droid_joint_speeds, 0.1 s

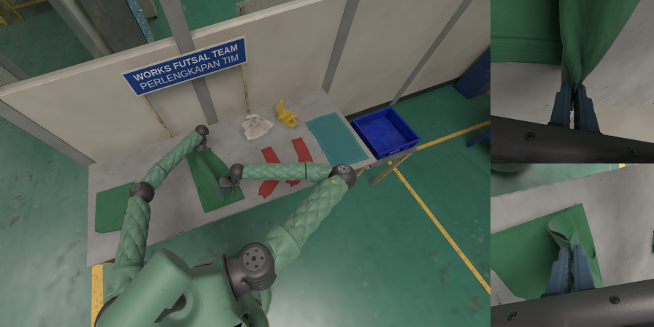R joints 71 69 -88 134 90 -53 60, 536 -192 995, 1 55 -84, 1 84 55, 6. L joints 75 -1 -87 53 51 -98 57, 958 -94 913, 18 45 -87, -9 89 44, 6. Torso joints 768. Base. Camera 45 -273 2160, 46 -8 -88, -33 -94 -9

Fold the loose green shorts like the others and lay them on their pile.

[0.06, -0.11, 0.03, 0.05, -0.12, -0.09, 0.23, 0.93, 0.01, 0.06, 0.02, 0.06, 0.00, -0.02, -0.01, 0.93, 0.000, 0.000, 0.000, 0.00]
